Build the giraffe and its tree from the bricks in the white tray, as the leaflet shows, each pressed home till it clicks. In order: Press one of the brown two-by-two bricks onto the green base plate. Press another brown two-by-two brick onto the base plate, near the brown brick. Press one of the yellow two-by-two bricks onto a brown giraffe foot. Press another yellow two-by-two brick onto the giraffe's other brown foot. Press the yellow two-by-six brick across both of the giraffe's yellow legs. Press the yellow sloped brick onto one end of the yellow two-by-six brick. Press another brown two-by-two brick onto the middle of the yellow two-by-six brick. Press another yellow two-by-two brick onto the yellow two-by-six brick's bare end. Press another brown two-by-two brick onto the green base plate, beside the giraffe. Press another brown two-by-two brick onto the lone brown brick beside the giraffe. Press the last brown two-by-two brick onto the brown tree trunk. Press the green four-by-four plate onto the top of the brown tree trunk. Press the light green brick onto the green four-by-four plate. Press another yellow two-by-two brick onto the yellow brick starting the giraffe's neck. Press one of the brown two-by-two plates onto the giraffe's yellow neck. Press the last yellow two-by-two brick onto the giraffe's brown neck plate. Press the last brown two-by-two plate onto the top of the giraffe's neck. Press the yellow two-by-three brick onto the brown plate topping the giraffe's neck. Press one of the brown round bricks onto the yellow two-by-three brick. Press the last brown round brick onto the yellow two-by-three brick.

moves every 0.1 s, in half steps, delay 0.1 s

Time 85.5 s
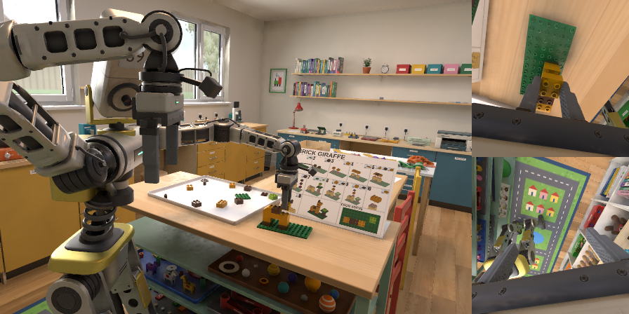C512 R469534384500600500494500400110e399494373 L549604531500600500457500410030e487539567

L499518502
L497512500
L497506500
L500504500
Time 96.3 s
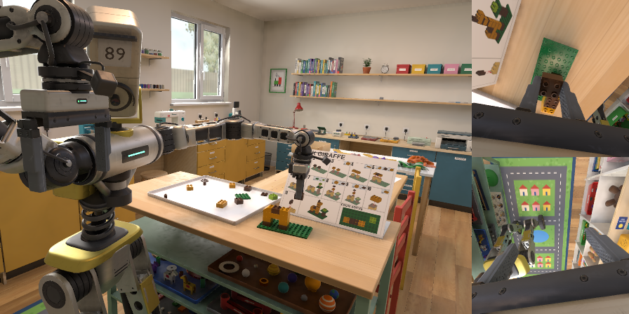C512 R438534369500600500466500406110e368494378 L563598532500600500461500408030e500539563

L512584497
L504570502498502499500
L499548502
L499524502500500500500
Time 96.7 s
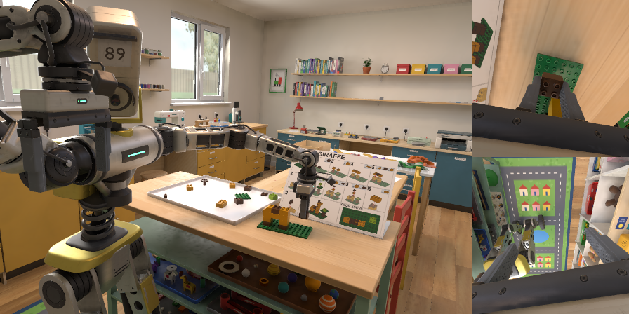C512 R438534370500600500466500406110e368494378 L566613531500600500457500410030e502545561

hold
hold
hold
L499514502
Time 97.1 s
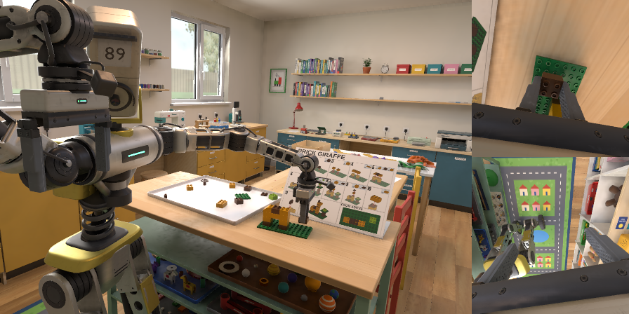C512 R438534369500600500466500406110e368494378 L566616531500600500457500410030e502546560

L499526502
L499528502
L500520500
L500514500
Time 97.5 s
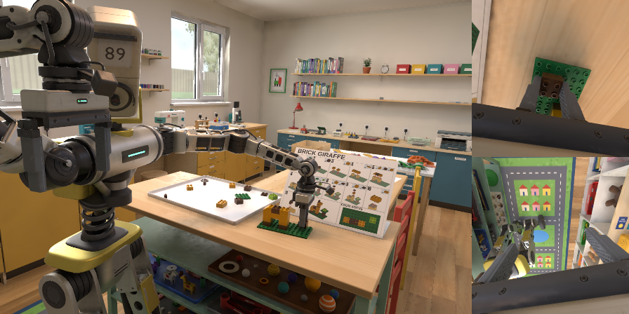C512 R438534370500600500466500406110e368494378 L566621531500600500457500410030e502548560

L500510500
L500512500
L500514500
L500518500
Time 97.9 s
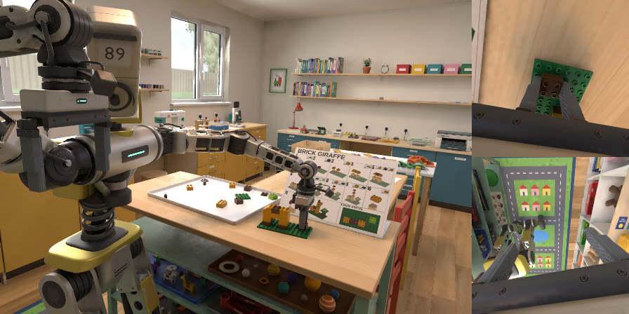C512 R438534369500600500466500406110e368494378 L566622531500600500457500410030e502549559

L500522500
hold
hold
L500510500
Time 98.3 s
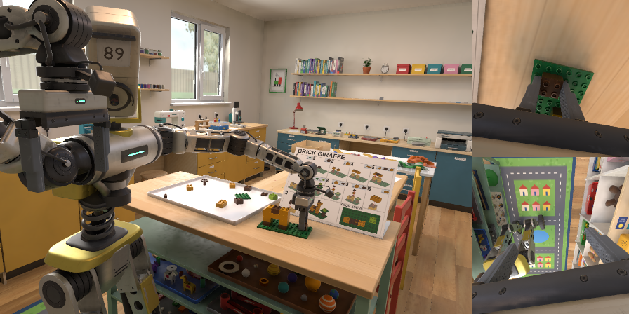C512 R438534369500600500466500406110e368494378 L566623531500600500457500410030e503550559

L500504500
L500502500
hold
hold
L500502500500500500514
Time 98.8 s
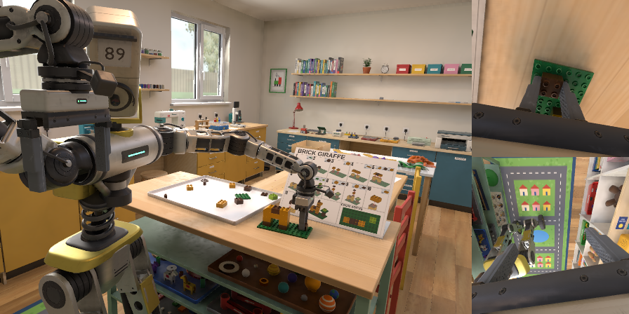C512 R438534370500600500466500406110e368494378 L566623531500600500457500410030e502550559

hold
hold
hold
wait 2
L500476500
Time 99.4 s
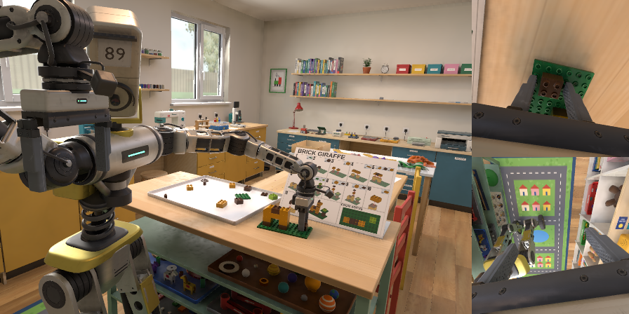C512 R438534370500600500466500406110e368494378 L566623531500600500457500410044e502550559

L500448500e499468508
L498420504e497458512
L494406508500498500500
L487408525500486500500
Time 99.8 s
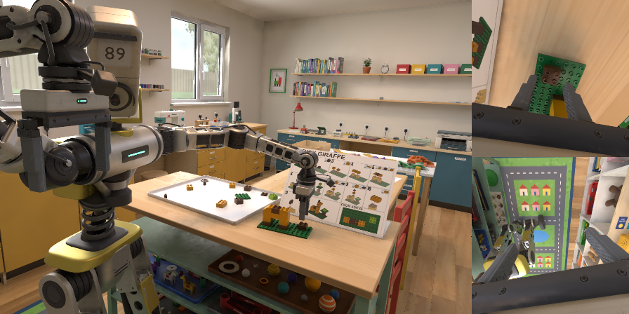C512 R438534369500600500466500406110e368494378 L566610532501600500457500410044e502544561

L476422544500476500500
L466448561500470500500
L458470573500466500500
L455490580500464500500
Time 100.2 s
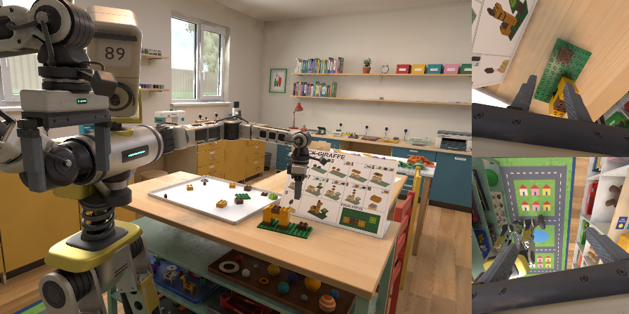C512 R438534369500600500466500406110e368494378 L560596542501600500475500403044e495538571

L454500582501464498500
L454506582501466498500
L456508583498466499500
L457508584498466499500
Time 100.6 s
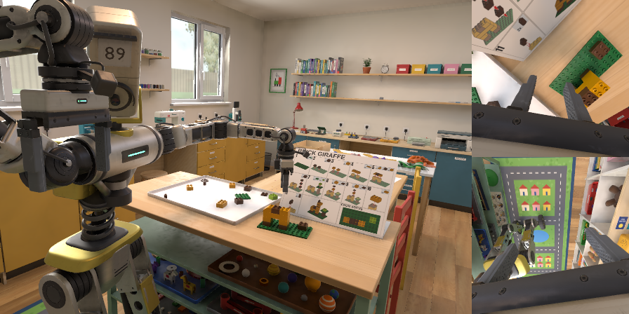C512 R438534370500600500466500406110e368494378 L550596560503600500502500400044e483539586

L457510586500466500500
L459512585502466501500
L461512586503466499503
L463514586501466498500
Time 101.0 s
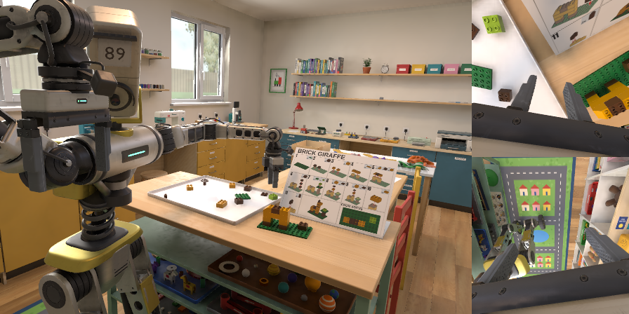C512 R438534370500600500466500406110e368494378 L540598579503600501528500404044e470543595

L465516587501466498500
L467518588501464498500
L468518589500464500500
L470520590500466500500e472514505
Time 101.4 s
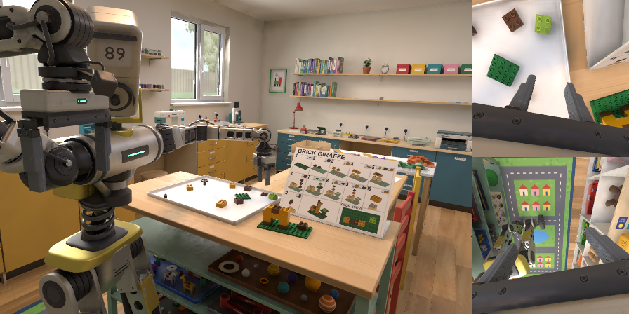C512 R438534370500600500466500406110e368494378 L533601599504600502553500415047e459546599

L473522589503466499500
L476522588503466499500
L475522588503466499500
L473524589501466498500
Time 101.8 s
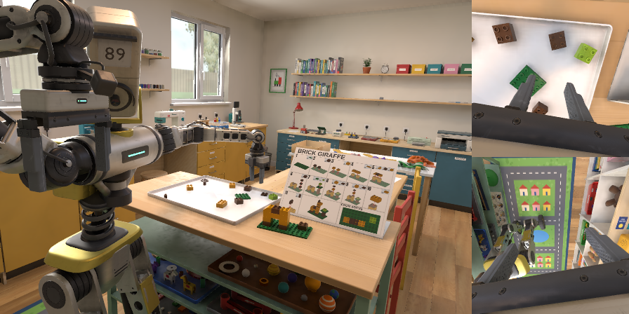C512 R438534370500600500466500406110e368494378 L527606618504600504573500432047e454548601

L474524587501466498500
L478526582503468499500
L480528572503472499500
L485528552502480501500
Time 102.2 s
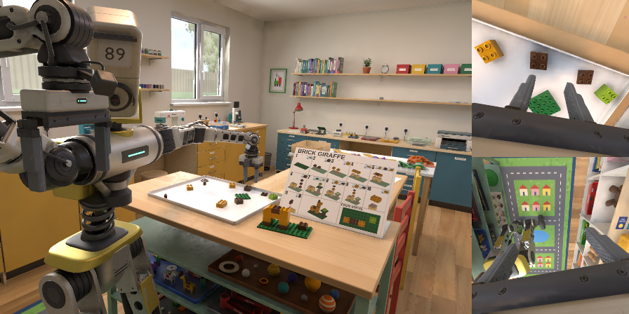C512 R438534370500600500466500406110e368494378 L521612637503600505588500452047e456548600

L491524533502488501500
L498514514
hold
L500500500
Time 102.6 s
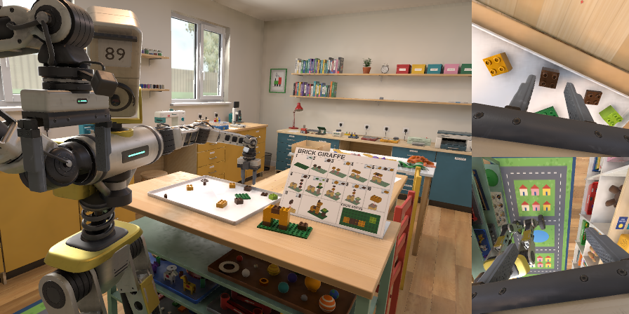C512 R438534370500600500466500406110e368494378 L519616643503600506591500459047e460547599

hold
L500502500
L499512502500498500500
L497522503500496500500
L497526501
L497526501
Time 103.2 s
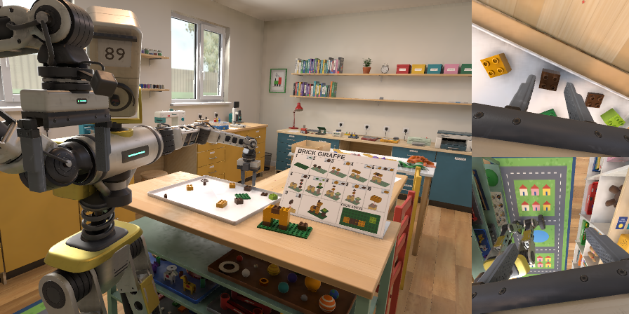C512 R438534370500600500466500406110e368494378 L519619643502600506592500460047e461547599

L500522500
L501516498
hold
L500502500
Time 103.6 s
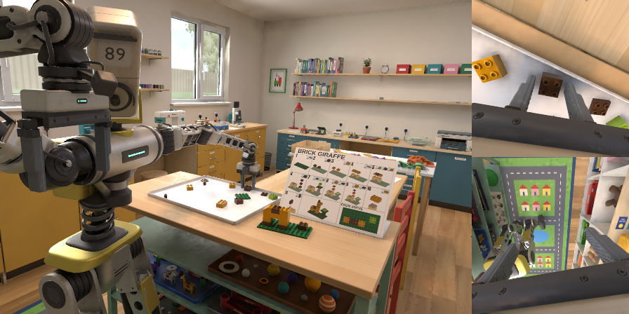C512 R438534370500600500466500406110e368494378 L519623643503600507592500460047e463547598

L500500500500498500460
L500500500500500500460
L500500500500500500460
L499500502500500500490
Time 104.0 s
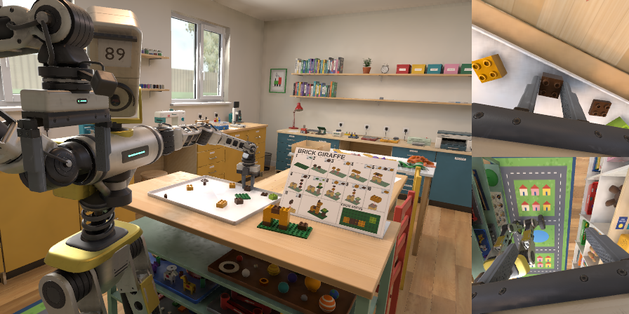C512 R438534370500600500466500406110e368494378 L519624643502600507592500461030e463547598

L500500500500500500490
L500500500500500500490
hold
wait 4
L500476500
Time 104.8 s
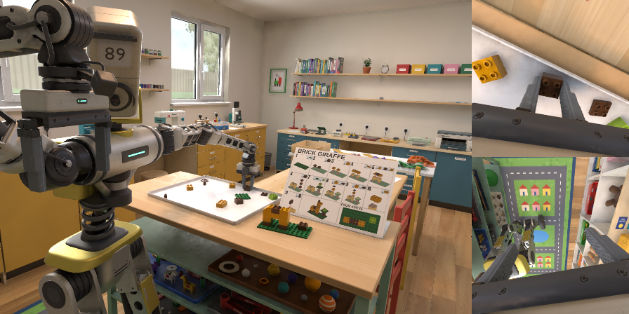C512 R438534370500600500466500406110e368494378 L519624644502600507592500461030e463547598

L501450494500502500500
L503434473500508500500
L509428451500516500500
L514434436500526500500
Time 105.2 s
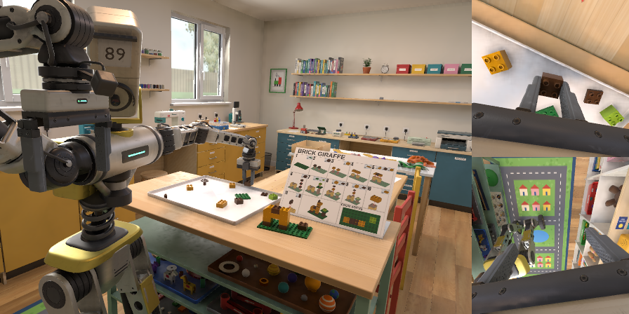C512 R438534370500600500466500406110e368494378 L519615641503600506591500458030e457547600

L514448425500532500500
L518460418499534502500
L519468414499534502500
L524474412497536501500e503502497
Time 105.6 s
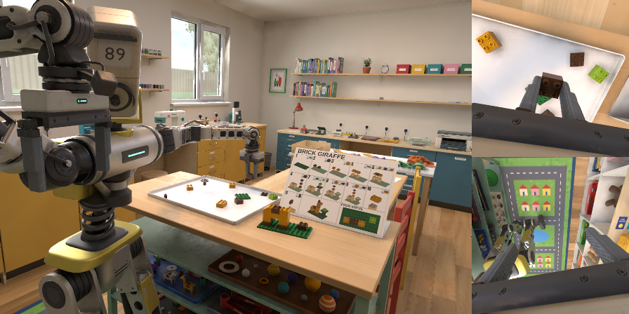C512 R438534370500600500466500406110e368494378 L523602625504600506580500439030e451548602

L529480412498536499500e515504496
L533486412500536500500
L535490413500534500500
L537492414500534500500
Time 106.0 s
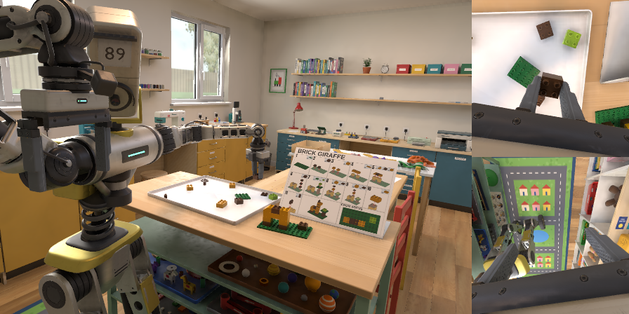C512 R438534370500600500466500406110e368494378 L529598606506600505560500420030e454548601

L539494414500534500500
L541496415497534501500
L543498416497534501500
L542500418500536500500
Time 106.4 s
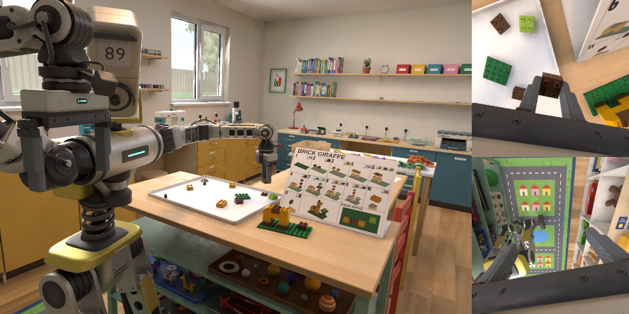C512 R438534370500600500466500406110e368494378 L537596587506600503537500407030e463545598

L542500418501536498500
L543500416498534499500
L543502416500534500500
L544502417500534500500
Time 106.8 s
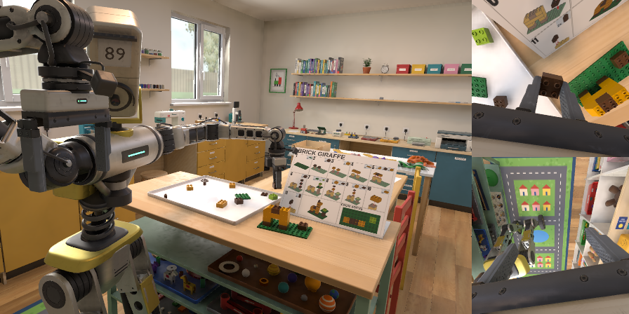C512 R438534370500600500466500406110e368494378 L547596569507600501511500401030e475543592

L544502417500534500500e554488454
L542502418500534500500e554486450
L544504419499534497500e550490448
L544512419499534497500
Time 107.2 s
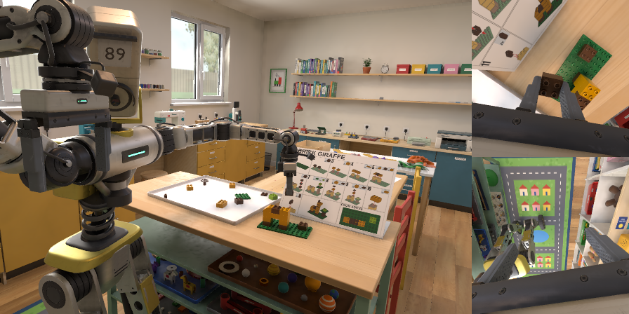C512 R438534370500600500466500406110e368494378 L556597550507600500485501401030e487540581

L539526423500534500500
L531544437500528500500
L523556455500520500500
L513554477
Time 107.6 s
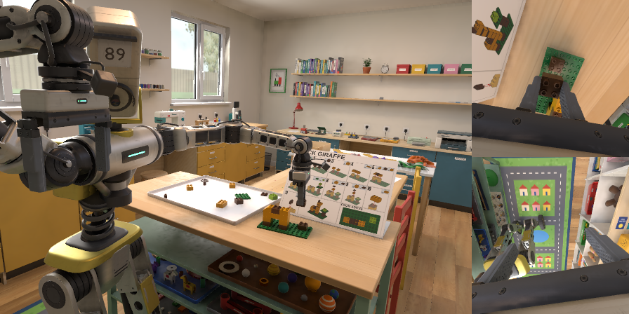C512 R438534369500600500466500406110e368494378 L565603534506600498461500408030e498541569

L505544494499504497500
L500524500
L499508502500500500500
hold
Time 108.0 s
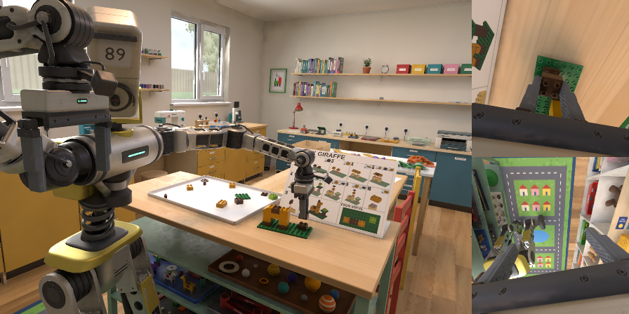C512 R438534370500600500466500406110e368494378 L566612531507600497456500410030e499545566

hold
L500510500
L500522500
L500522500
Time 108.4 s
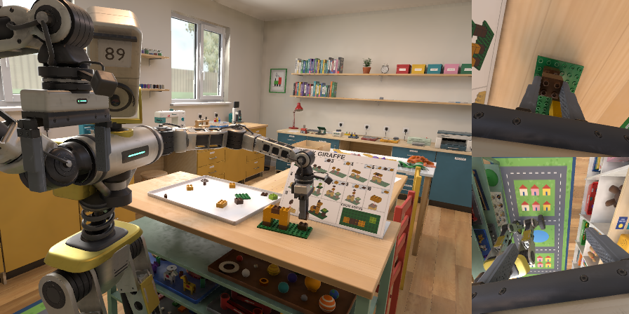C512 R438534370500600500466500406110e368494378 L566613531507600497457500410030e500546565

L500516500
L500512500
L500510500
L500512500
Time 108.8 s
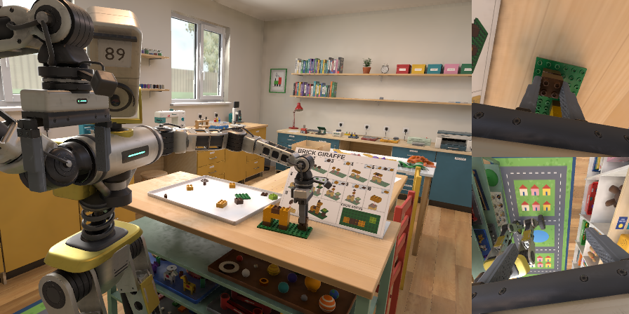C512 R438534370500600500466500406110e368494378 L566617531507600497457500410030e500547565

L500514500
L500518500
L500522500
hold
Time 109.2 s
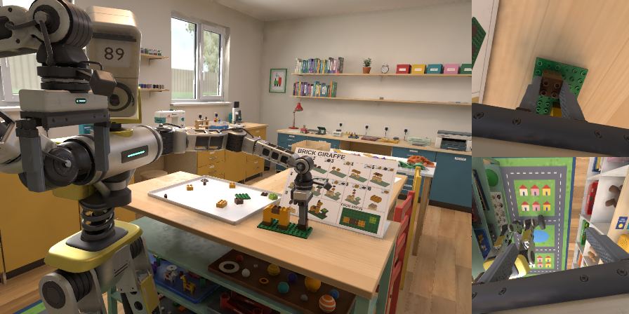C512 R438534369500600500466500406110e368494378 L566618531507600497457501410031e500548564

hold
L500510500
L500504500
L500502500
hold
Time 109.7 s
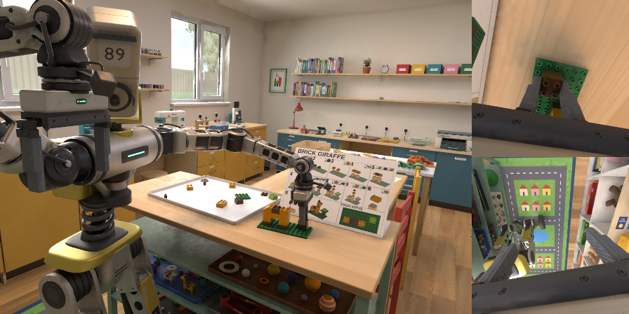C512 R438534370500600500466500406110e368494378 L566618531507600497457501410030e500548565

hold
L500502500500500500514
hold
hold
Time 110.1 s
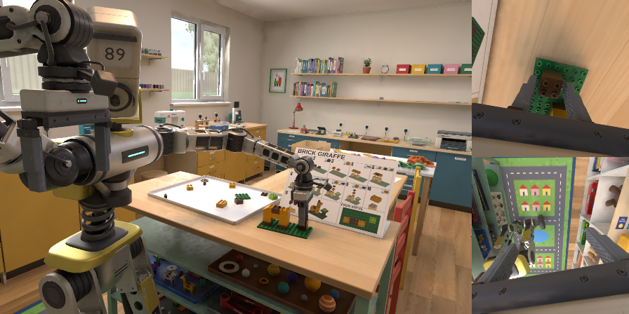C512 R438534370500600500466500406110e368494378 L566619531507600497457501410044e500548565

hold
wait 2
L500476500
L497450501500498500500
L493424506
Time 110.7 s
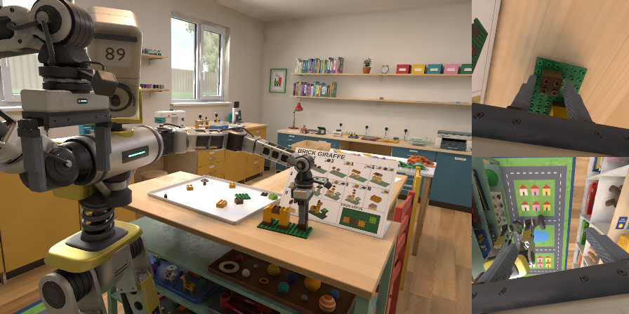C512 R439534370500600500466500406110e368494378 L566615531507600497457501410044e500547565

L487414514500494500500
L469424534501486503500
L451446555501478503500
L439472567501474503500
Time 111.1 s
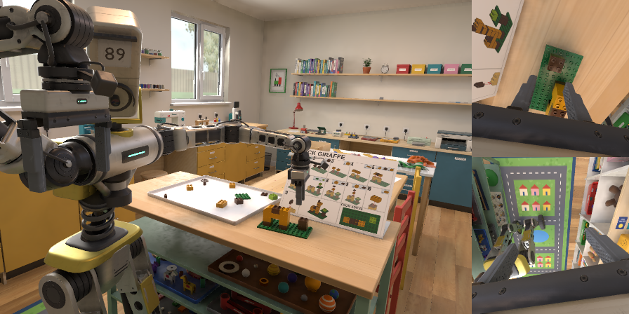C512 R438534369500600500466500406110e368494378 L561598536507600498464501407044e496541571

L434494573501474503500
L433508575500476504500
L433514575500476504500
L434520573501474503500
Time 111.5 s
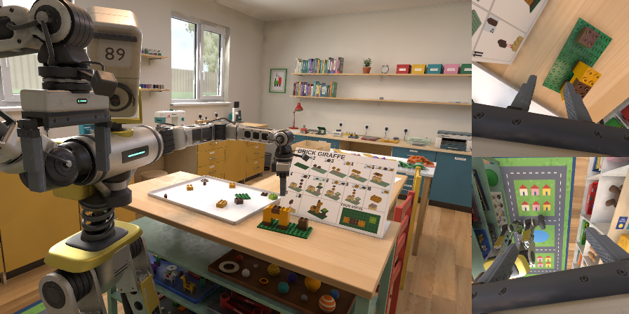C512 R438534370500600500466500406110e368494378 L547597552505600500483501402044e483542586

L432522572499474502503
L433524571498476504500
L435526571500476504500
L435528571500474504500
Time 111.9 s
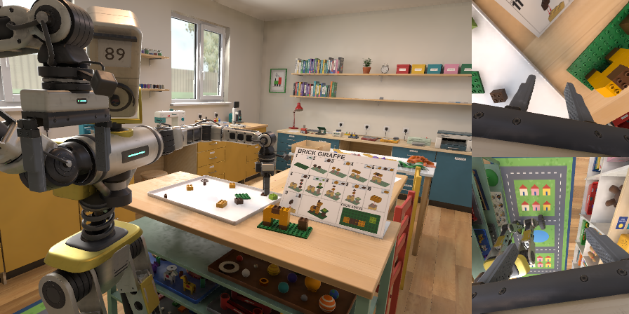C512 R438534370500600500466500406110e368494378 L532602568504600500502500400047e466545597

L435528571499474502500e424516523
L435528571499476502500e424518518
L437528570498476504500e431518512
L442530566500476504500
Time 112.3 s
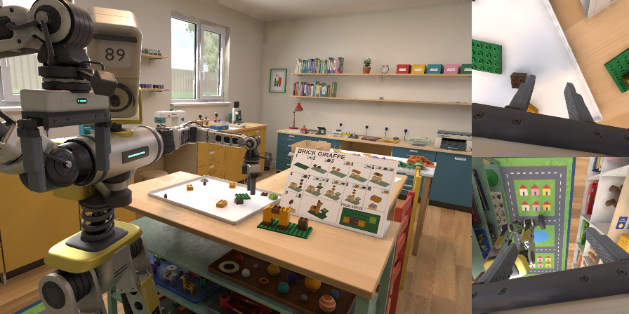C512 R438534370500600500466500406110e369494378 L517608584502600500521500402047e449548602

L448532557501480503500
L461530542500486500500
L475526526500492500500
L488516512
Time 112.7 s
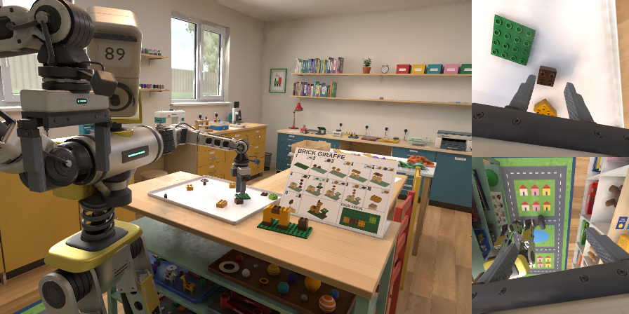C512 R438534370500600500466500406110e368494378 L507615595501600500534500406047e437550603

hold
hold
hold
L501510498
L503522497
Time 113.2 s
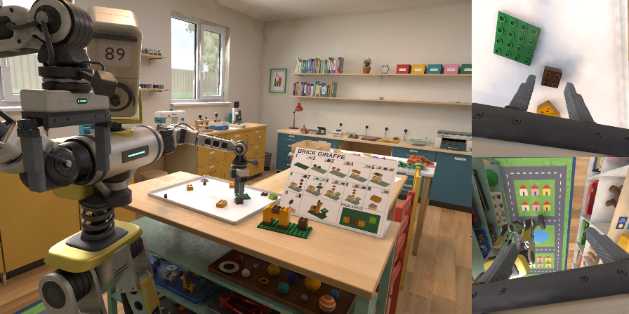C512 R438534370500600500466500406110e368494378 L506616596500600500535500406047e435550603

L503528499500498500500
L500528500
L500522500500500500500e503508499
L500514500e503510499
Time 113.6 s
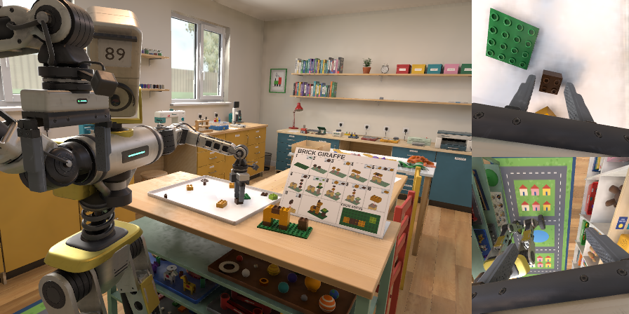C512 R438534370500600500466500406110e368494378 L507622596500600500536500407047e437549603

L500506500e500502500
hold
L500500500
L500500500500500500460
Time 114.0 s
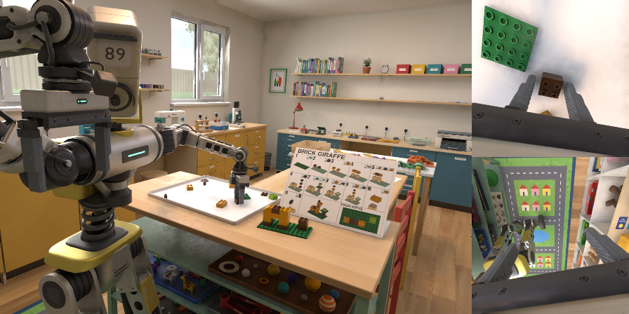C512 R438534370500600500466500406110e368494378 L507624596500600500536500407047e437551603

L500500500500500500460
L500500500500500500460
L500500500500500500490
L500500500500500500490
L500500500500500500490
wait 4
L500476500
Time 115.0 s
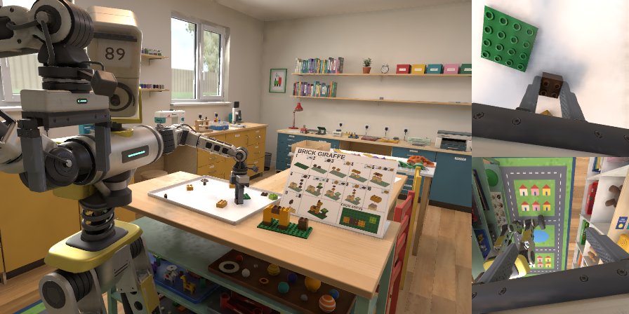C512 R438534370500600500466500406110e368494378 L507624596500600500536500407030e437550603

L506450496500502500500
L530438483500508500500
L556440468500514500500
L576456458500520500500
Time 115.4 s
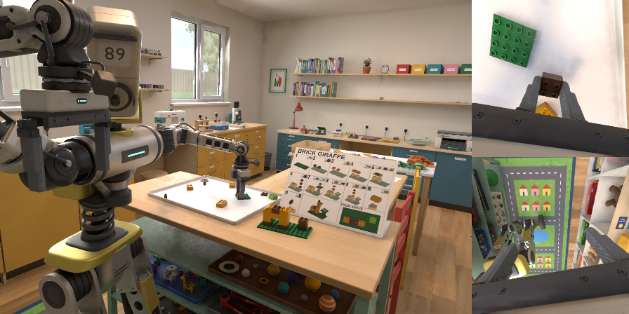C512 R438534370500600500466500406110e368494378 L509615594501600500533500406030e438550603

L588472452500524500500
L589484448500526500500
L588488446500528500500
L585490440500528500500
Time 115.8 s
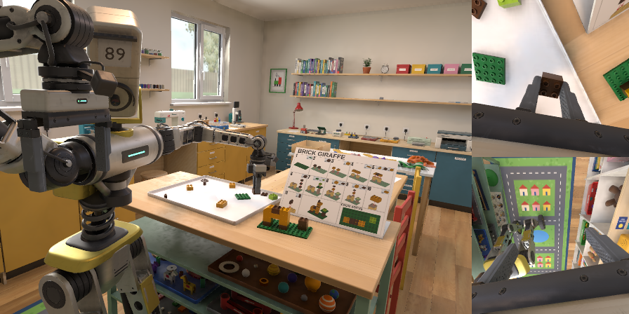C512 R438534370500600500466500406110e368494378 L528608584500600500516500401030e458546600

L580490435501528498500
L574490428501526498500e577484452
L569492421501526498500e575484446
L560494415501528498500e570486444
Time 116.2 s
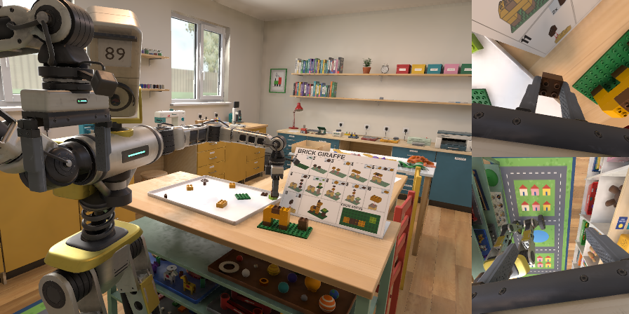C512 R438534370500600500466500406110e368493378 L545605570500600500495500400030e477543590

L553496412500528500500
L548496408498526499500
L543498405498526499500
L541502411501526498500
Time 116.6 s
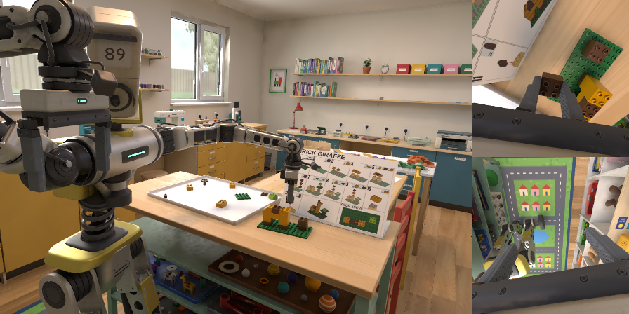C512 R438534370500600500466500406110e368494378 L558604550500600500474500403030e491541577

L534506421500524500500
L525512441498516499500
L517516464498508499500
L509512484
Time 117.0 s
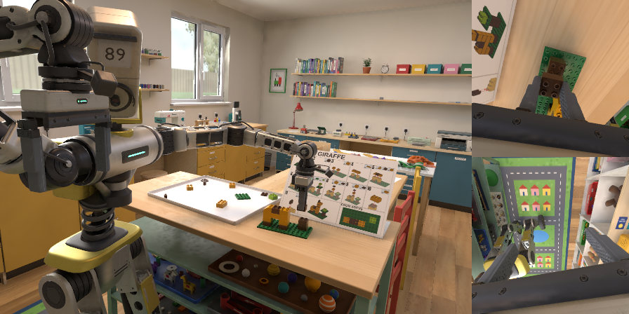C512 R438534369500600500466500406110e368494378 L565606533500600500458500409030e500542564

L502504495501502498500
hold
L500498500500500500500
hold
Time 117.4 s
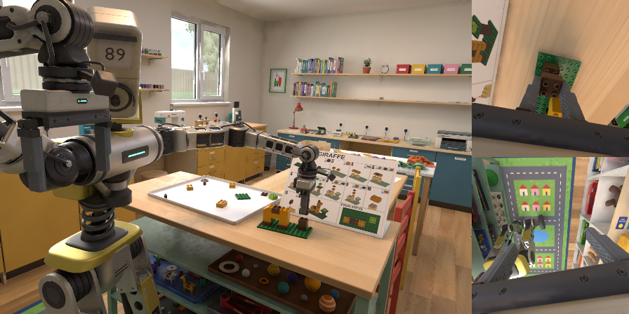C512 R438534370500600500466500406110e368494378 L566607531501600500457500410030e501543562

L500500500
L500502500
L500512500
L500522500
